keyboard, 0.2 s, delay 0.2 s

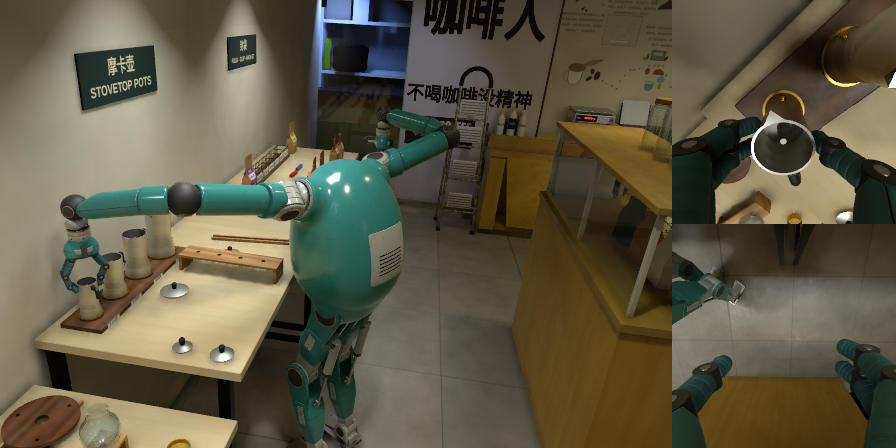R 226 627 2126, 1 100 -1, 11 0 99, 100, tips 0 -60 145, 12 58 146, -12 58 147. L -679 763 1276, 0 100 -1, 80 1 60, 46, tips 0 32 145, 12 -30 146, -12 -32 146. Base. Camera 1734, 2 39 92, 100 -5 0

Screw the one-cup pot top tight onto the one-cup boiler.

L> d1 r4 e6 x15
